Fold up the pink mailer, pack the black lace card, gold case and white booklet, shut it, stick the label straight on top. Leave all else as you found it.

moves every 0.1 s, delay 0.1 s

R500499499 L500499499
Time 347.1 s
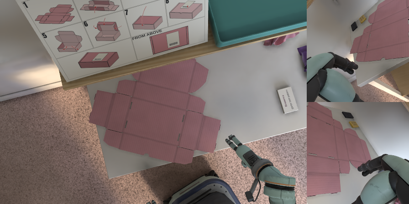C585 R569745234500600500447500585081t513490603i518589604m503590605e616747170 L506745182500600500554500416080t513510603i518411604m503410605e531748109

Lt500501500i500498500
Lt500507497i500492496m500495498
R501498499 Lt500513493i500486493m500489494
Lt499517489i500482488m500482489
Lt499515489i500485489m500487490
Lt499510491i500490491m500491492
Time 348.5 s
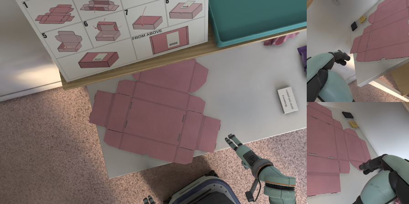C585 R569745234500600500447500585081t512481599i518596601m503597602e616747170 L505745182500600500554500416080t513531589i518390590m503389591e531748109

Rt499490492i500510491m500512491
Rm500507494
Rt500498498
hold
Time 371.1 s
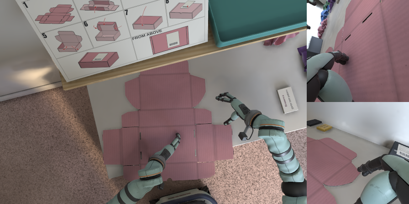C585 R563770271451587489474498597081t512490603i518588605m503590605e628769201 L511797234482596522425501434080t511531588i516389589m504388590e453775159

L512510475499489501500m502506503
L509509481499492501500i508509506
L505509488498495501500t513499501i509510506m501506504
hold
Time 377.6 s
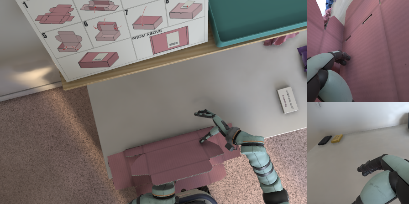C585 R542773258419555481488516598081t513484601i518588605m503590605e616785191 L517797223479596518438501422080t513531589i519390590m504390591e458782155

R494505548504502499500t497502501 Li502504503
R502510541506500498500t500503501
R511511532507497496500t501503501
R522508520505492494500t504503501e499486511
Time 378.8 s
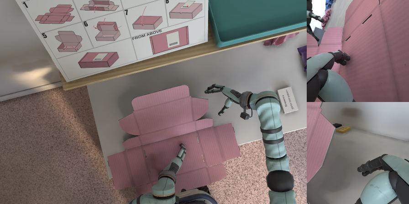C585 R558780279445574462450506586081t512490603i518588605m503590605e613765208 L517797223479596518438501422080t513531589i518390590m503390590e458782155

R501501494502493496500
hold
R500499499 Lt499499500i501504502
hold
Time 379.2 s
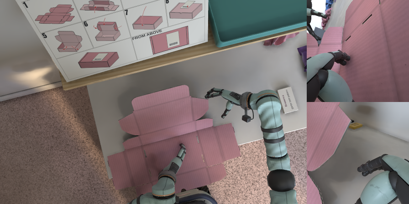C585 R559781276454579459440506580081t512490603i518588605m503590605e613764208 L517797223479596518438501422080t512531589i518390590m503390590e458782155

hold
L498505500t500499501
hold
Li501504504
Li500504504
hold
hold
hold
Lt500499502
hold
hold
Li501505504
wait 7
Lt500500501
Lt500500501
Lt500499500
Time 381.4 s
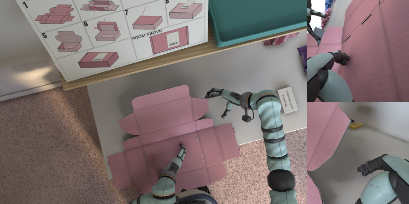C585 R559781276454579459440506580081t512490603i518588605m503590605e613764208 L517797223479596518437501422080t513531589i518390590m503390590e458782155

R500499499500499500500 Lt500499500
R501500497501497499500
R504502495503495498500 Li502506504
R508505492505492498500
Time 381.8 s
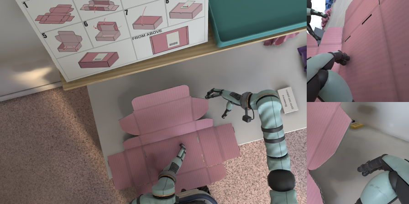C585 R560781276455579459439506579081t512490603i518588605m503590605e614764208 L517797223479596518437501422080t513531589i518390590m503390590e458782155

R511508488507488497500
R514509485508486495500 Li501506504
R514509484508485495500
R512510484508485496500
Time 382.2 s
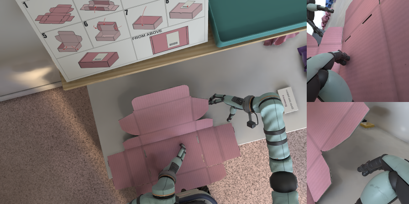C585 R565785271466585461427502568081t512490603i518588605m503590605e617767206 L517797223479596518437501422080t513531589i518390590m503390590e458782155

R509509485508485496500
R500507485508486496500
R491505484507488497500
R489501480506492500500
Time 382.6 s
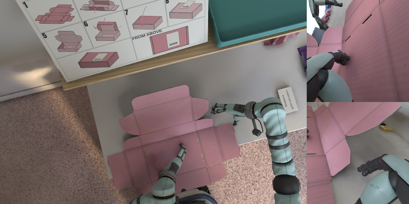C585 R569789264479592466414499550081t512490603i518588605m503590605e620770203 L517797223479596518437501422080t513531589i518390589m503390590e458782155

R492496477505495504500
R496492474505497509500e507521480
R497491472506499513500
R492492472506499515500i501502499
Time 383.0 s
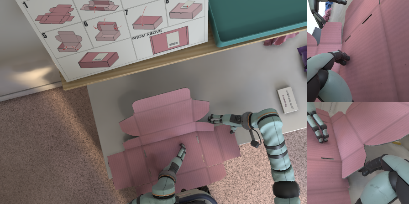C585 R566788255477594473410490542081t512490603i517588605m503590605e623777196 L517797223479596518437501422080t513531589i518390589m503390590e458782155

R485492474506499514500
R477493479504500509500
R469495485501500504500i502504499e482511493 Lt500500501
R464499493498500499500i502505498e477503505
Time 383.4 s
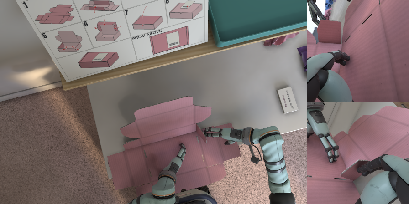C585 R559785244460590482414469540081t512490603i517586605m503590605e623787186 L517797223479596518437501422080t513531589i518390589m503390590e458782155

R463502501497499494500i502506498e477494515
R470503505496499492500e480490517
R479503506497500493500i499502499 Lt499499501
R491501503i499499500 Lt498499501i501506505
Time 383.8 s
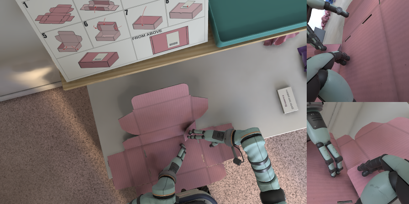C585 R544786243466591478411477540081t512490603i519590604m503589605e613786190 L517797223479596518438501422080t513532589i518390589m503390590e458782155

R504499499501500501500
R517496495504501506500m500502500 Lt499499501
R526494492506502509500 Lt500499500
R530493490509503509500 L498502501
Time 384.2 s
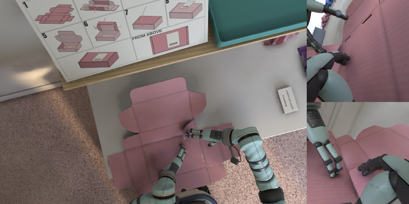C585 R545785243464591480412475540081t512490603i518589604m504589605e614786189 L517797223479596518438501422080t512531589i518390590m503390590e458782155

R529494488512505509500 L497499501498501501500
R522493481513506510500m500499500e504523460 L496494503497504499500
R514492472513507511500e496524454 L495491505495507498500i500506503
R509491466513507511500e491522449 L493492507493510496500t500501500i500503501
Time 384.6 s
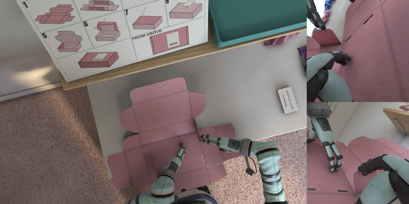C585 R557783238450587498420455540081t512490603i518589604m503591605e620795175 L517796224481597517435500424080t512531589i519393592m503390590e457780156

R505491462513506511500e493517446 L493495508492513494500i499497498
R502493461512506511500e498512443 L492498510492514493500i499494496
R499495461512506512500e499508440 L493499511492514493500
R495498461512506513500e496503436 L494501509493513494500
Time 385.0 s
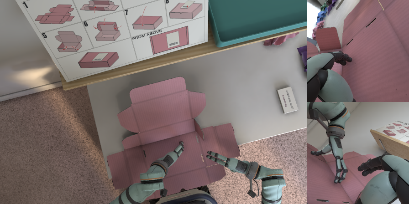C585 R560779223438575520434435537081t512490603i518589604m503590605e619803150 L514794228491599508422498437080t512531589i518393592m503390590e454775160

R491502462511506513500e493497434 L495504507495510495500
R489505463511505513500e492491435 L496507504497506496500
R488507464511505513500e493486440 L498509501498503498500
R486513471510505512500e496485453 L499508500499501500500
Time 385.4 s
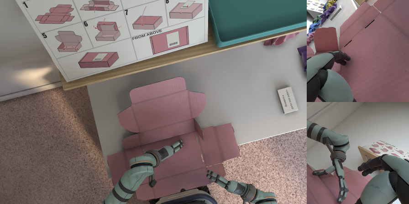C585 R556779207427557539452418530081t512490603i518589604m503590605e616802120 L512796231500600501413500451080t512531589i518390590m503390590e455773162

R483521479508503510500e497488469 L500507500t498499500m500500501
R481524492505501507500e499496491 Lm500501502
R481520504503500503500e503504510 Lt499499500
R483506512500500498500e516509525 Lt500499500m500502503
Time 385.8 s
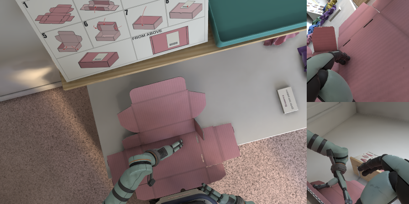C585 R549786197422539549467408522081t512490603i518589604m503590605e614797105 L512797231501600500413501451080t512532588i518390590m503388589e455773162

R486490515497500494500e529509538
R489476516495499491500e526509544 Lt500499501m500503504
R490467517494499489500e501510542 Lt501500501
R489469523492500488500e479513546 L500506498t502500501
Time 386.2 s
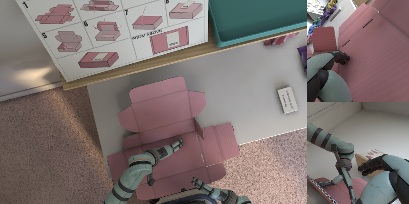C585 R542785203425547547460412525081t514487602i518589604m503590605e623800119 L512797232501600501413501451080t512531588i517390589m502387589e455774162

R487475530491501487500t498504501e475511558 Lt502499501m502504504
R486484535491501486500e483505569 Lm503505504
R486491536491501485500t498505501e493496573 Lm504506504
R488499534492501486500t497505501e494491562 Lt502499502m504507505
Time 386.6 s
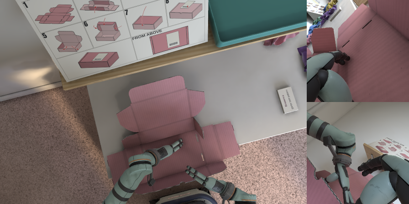C585 R537775214436566539444425535081t515487602i518589604m503590605e615804143 L512797232501600501413501451080t512531588i518390589m501386589e455774162

R490505530494501489500t495506501
R493505521496501493500 Lt503499502m504507505
R498503512t494506501 Lm505508505
R506499500501500501500t493506501 Lm505509505
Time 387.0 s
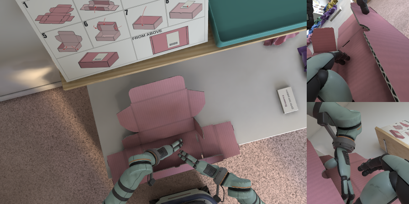C585 R533777226449580532433440543081t516489603i518589604m503590605e612801163 L512797232501600501413501451080t512531589i518390589m502387590e455774162

R514494489504500505500t493506501
R524493480507500509500t493505500 Lm505510505
R533494475508500511500
R538500480506499508500e542496462 Li500501501m505511506
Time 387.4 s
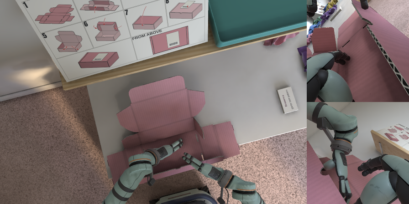C585 R538776222443574536437433540081t512494604i518589604m503590605e618802156 L512797232501600501413501451080t513531589i518390589m502387590e455773162

R538508488503497504500t498500499e546488473
R530510495500496501500t500499499e540486488 Lm505511506
R521509500499497498500t502496500 Lm505511506
R510505502t503495501 Lt503499501m504512506
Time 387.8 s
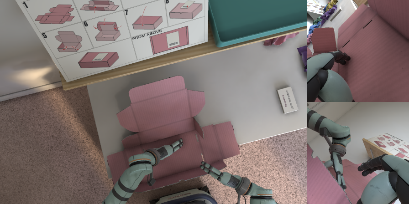C585 R553778216436568537442426534081t509496603i518589604m503590605e637798144 L512797232501600501413501451080t513531589i518390590m503388590e455774162

R503500501t503496501
Rt502497500 Li500501500
Lm503512506
R500499500
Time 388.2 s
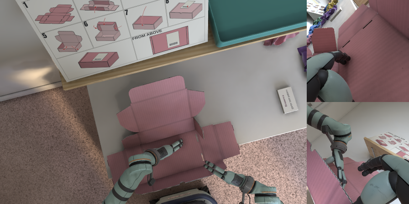C585 R556779217437569536440428534081t512490604i518589604m503590605e640796144 L512797232501600501413501451080t513531589i518390590m504388590e455774162

R502499504500499500500
R503498509500497500500 Lt503499502i500499500
R501495516500494500500 Lm502512507
R497492521500491500500
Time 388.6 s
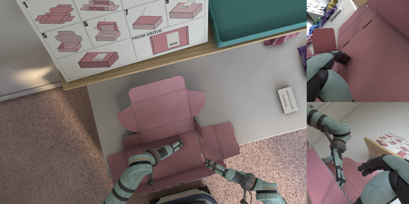C585 R557779219436569534439428532081t513490603i518589604m503590605e642795147 L512797232501600501413502451080t513531589i518390590m505389590e455774162

R487489521500487500500
R477487518500484500500 Lm501512506
R470489509500482500500e484491545 Lt503499501
R466492499500482500500e478495536
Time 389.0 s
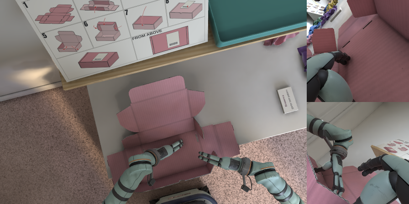C585 R549775227430569519433428519081t514488603i518589604m503590605e644789166 L512797232501600501413502452080t513531589i518390590m505389591e455774162

R466497489500485500500e478499525
R469502482500487500500t499503501e480502514 Lm500511506
R476506479501491500500
R483508479500495500500t500503501 Lt503499501
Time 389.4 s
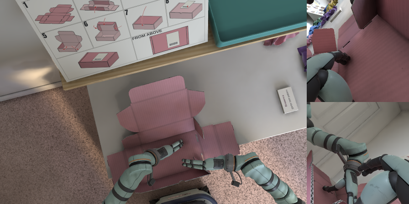C585 R535775221428569503431428503081t512488603i518589604m503590605e635788178 L512797232501600501412502452080t513531589i518390590m505389591e455774162

R490506485
R496502493 Lm500512506
R502498503t502501500
R508493512500501500500
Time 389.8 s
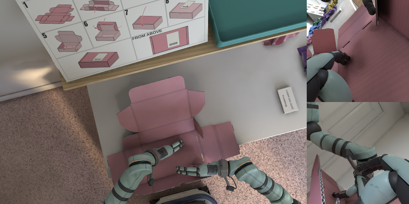C585 R532777216428569501431428501081t511491604i518589604m503590605e632790176 L512797232501600501412502452080t513531589i518390590m504389591e455774162

R516491518500504500500
R524490522500507501500t501499499
R532492518500508503500t501498500 Lm499512506
R539495513501506505500t500498500
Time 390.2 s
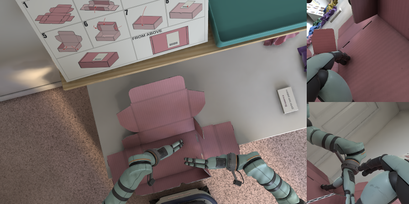C585 R540773225427568506432427506081t513491603i518589604m503590605e636787177 L512797232502600501412502452080t513531589i518390590m504389591e455774162

R544499508501503507500e513506475
R548502505501501509500
R549506506502501510500
R548510508502503509500
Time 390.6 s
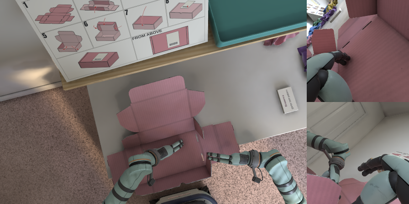C585 R560773229420559511441419508081t513489603i518589604m503590605e643789167 L512797232502600501412502452080t513531589i518390590m504389591e455774162

R546514510501506508500
R542517510501507508500
R532523509501505506500
R519529507501504504500 Lm500511507
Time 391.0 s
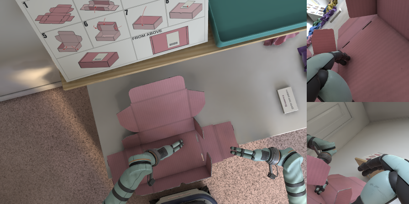C585 R580780233414548519453412511081t513490603i518589604m503590605e644791157 L512797232501600501412502452080t513531589i518390590m503389591e455774162

R503524503
R489514500500500499500
R483494499499498495500 Lm500511506
R482475498498497491500
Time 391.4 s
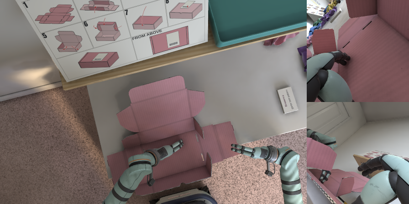C585 R580788235414547520454412511081t513490603i518589604m503590605e640794155 L512797232502600501412502452080t513531589i518390590m504389591e455774162

R480464497497496488500
R476460496497495487500
R473462494498495487500t501504501
R469466493498495488500
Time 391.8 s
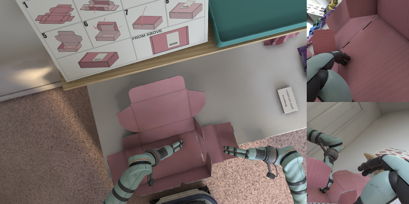C585 R571773233424563513437423510081t512487602i518589604m503590605e648786163 L512797232502600501412502452080t513531589i518390590m504390591e455774162

R465471492498495488500t501504501
R463476490498495488500t501503501
R460482489499496488500 Lm499510505
R458488489499496488500
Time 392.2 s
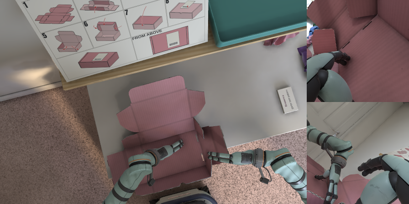C585 R556762229437577506423437507081t512490603i518589604m503590605e652773180 L512797232502600501412502452080t513531589i518390590m504390591e455774162

R457495488499495488500
R458501488499495488500
R462504489499496489500
R468506491500497492500e471496521 Lt503499502
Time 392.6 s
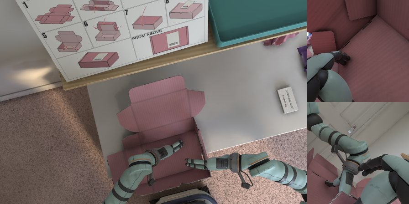C585 R539762224453588501412453502081t513490603i518589604m503590605e643762197 L512797232502600501412502452080t513531589i518390590m503390591e455774162

R480505494500498495500t501501500e480501512
R493501497500499497500
R507497501500499497500
R520495505500499496500
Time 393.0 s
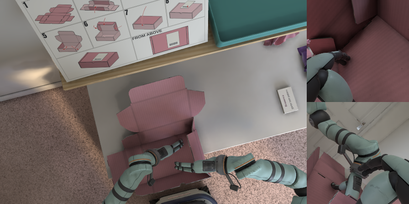C585 R532764222460592500408460499081t512489603i518589604m503590605e635760203 L512797232501600501412502452080t513531589i518390590m503389591e455774162

R532492509500499493500t502502500
R539488512500498490500t502502500 Lt503499501
R534483514500498487500 L499505499
R523479514501499486500t500503500i500499501m500499500 L498502498t502497502i500503502m500508505
